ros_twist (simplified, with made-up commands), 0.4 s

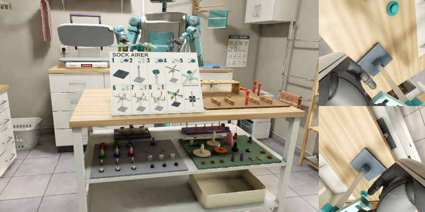R 481 -129 1160, 71 71 5, 4 3 -100, 19, tips 15 23 124, 15 70 125, 6 43 74. L 481 144 1160, 70 -71 5, -6 1 100, 18, tips 16 -24 124, 16 -70 126, 6 -43 74. Base. Camera 2010 508 1208, -93 -25 -27, -27 96 2

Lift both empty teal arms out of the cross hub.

right_twist: {linear: {x: 0.030, y: 0.034, z: 0.004}, angular: {x: 0.01, y: 0.02, z: 0.00}}
right_gripper: {position: 0.010}
right_thumb: {thumb_x: 0.000, thumb_y: 0.012, thumb_z: -0.003}
right_index: {index_x: 0.000, index_y: -0.017, index_z: -0.005}
right_middle: {middle_x: 0.000, middle_y: 0.000, middle_z: 0.000}
left_twist: {linear: {x: 0.028, y: -0.029, z: 0.007}, angular: {x: -0.02, y: 0.01, z: 0.00}}
left_gripper: {position: 0.005}
left_thumb: {thumb_x: 0.000, thumb_y: -0.022, thumb_z: -0.005}
left_index: {index_x: 0.003, index_y: 0.025, index_z: -0.005}
left_middle: {middle_x: 0.000, middle_y: 0.001, middle_z: -0.005}
cmd_vel: {linear: {x: 0.000, y: 0.000}, angular: {z: 0.000}}
